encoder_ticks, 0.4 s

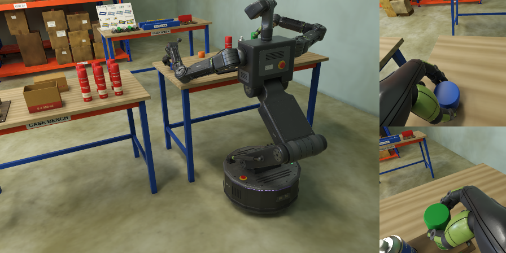R joints 101 68 -83 113 61 -65 106, 558 -275 981, 47 51 -72, 75 -66 2, 43, tips 23 17 125, 25 76 126, 7 75 125, -10 43 56, -22 42 51. L joints 58 41 -30 72 46 -69 51, 672 354 833, 25 -41 -88, -85 -52 0, 49, tips 15 -10 125, 23 -74 126, 6 -74 125, -10 -40 66, -22 -39 59. Torso joints 244. Base. Camera -1461 1031 1472, 83 -30 -46, -37 -93 -6
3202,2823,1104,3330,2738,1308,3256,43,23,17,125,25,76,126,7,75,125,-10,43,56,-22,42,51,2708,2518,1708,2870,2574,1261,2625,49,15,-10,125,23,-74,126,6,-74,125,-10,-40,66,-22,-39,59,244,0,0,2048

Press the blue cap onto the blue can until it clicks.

3221,2804,1119,3310,2777,1268,3234,28,22,67,104,21,47,117,5,49,116,-10,42,56,-22,42,50,2707,2519,1709,2872,2575,1260,2626,17,17,-40,120,23,-60,123,6,-61,121,-10,-41,64,-21,-39,57,244,0,0,2048
